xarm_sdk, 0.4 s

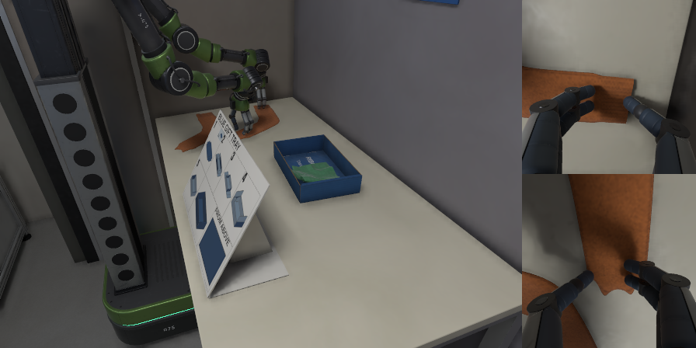R 457 65 25, -1 0 -100, 48 -88 -1, 40, tips 0 -29 145, 12 28 146, -12 28 147. L 620 312 26, 0 -2 -100, 11 99 -2, 38, tips 0 28 145, 12 -26 147, -12 -27 147. Base. Camera 156 -1223 625, 24 81 -53, 95 -30 -4
right.set_servo_cartesian([456.7, 65.3, 25.3, -179.5, 0.3, 28.4])
right.set_gripper_position(268)
right.move_thumb(0.0, -29.0, 145.2)
right.move_index(11.5, 27.8, 146.5)
right.move_middle(-11.5, 28.0, 146.6)
left.set_servo_cartesian([619.7, 312.4, 26.1, -179.0, 0.1, 173.6])
left.set_gripper_position(253)
left.move_thumb(0.0, 28.0, 145.3)
left.move_index(11.5, -26.5, 146.7)
left.move_middle(-11.5, -26.8, 146.6)
base.move(0.0, 0.0, 0.0)

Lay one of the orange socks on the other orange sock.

right.set_servo_cartesian([456.4, 65.5, 22.2, -179.5, 0.3, 28.4])
right.set_gripper_position(267)
right.move_thumb(0.0, -29.1, 145.2)
right.move_index(11.5, 28.3, 146.4)
right.move_middle(-11.5, 28.1, 146.6)
left.set_servo_cartesian([619.7, 311.9, 19.5, -179.0, 0.1, 173.6])
left.set_gripper_position(252)
left.move_thumb(0.0, 27.7, 145.4)
left.move_index(11.5, -26.8, 146.8)
left.move_middle(-11.5, -26.9, 147.0)
base.move(0.0, -0.1, 0.0)
